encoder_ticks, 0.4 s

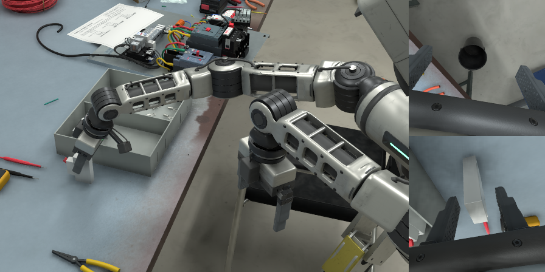R joints 72 52 -70 47 64 -70 41, 581 -551 815, 27 -26 -93, 70 71 1, 48. L joints 114 4 -89 81 -67 97 -102, 400 -52 1035, 0 0 -100, 0 100 0, 110. Torso joints 329. Camera 899 577 1825, -40 -67 -63, -87 48 4
2872,2637,1249,2578,2780,1256,2515,48,3340,2094,1041,2964,1283,3148,889,110,329

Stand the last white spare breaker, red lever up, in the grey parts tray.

2867,2631,1250,2567,2779,1265,2510,48,3339,2094,1041,2964,1283,3148,889,110,329
